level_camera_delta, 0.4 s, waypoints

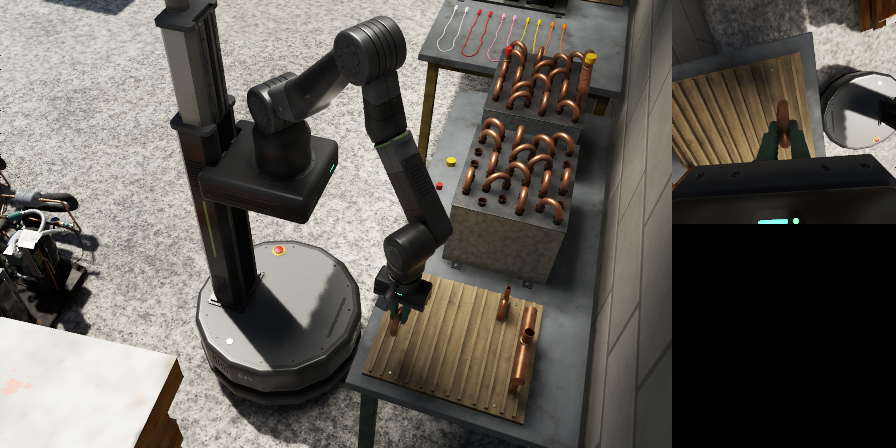R 137 1139 789, 0 100 -1, -89 0 45, 14. Base. Camera 1254, 0 73 68, 100 0 0

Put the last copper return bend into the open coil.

R586421598501547500486 B500500500
